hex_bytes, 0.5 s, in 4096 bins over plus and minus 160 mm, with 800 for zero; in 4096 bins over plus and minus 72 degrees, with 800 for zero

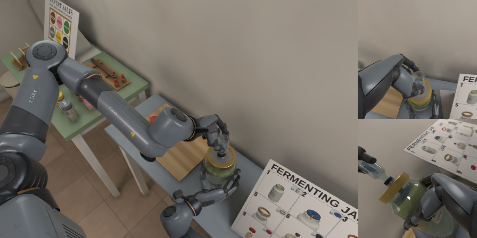R 95 721 360, 26 8 96, 96 -1 -27, 96, tips 17 -14 121, 29 109 122, 6 105 125, -18 104 121. L 94 573 375, 50 84 -21, -27 -8 -96, 16, tips 16 -24 123, 25 -67 125, 6 -45 63, -14 -42 56. Base. Camera 1630, -5 77 63, 100 6 0

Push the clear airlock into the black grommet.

80080080080080080014E8008008008008008008007FA7F48007F38008128017E7800800800C837DE94D84F81C6AD86E800800800800800800800800800
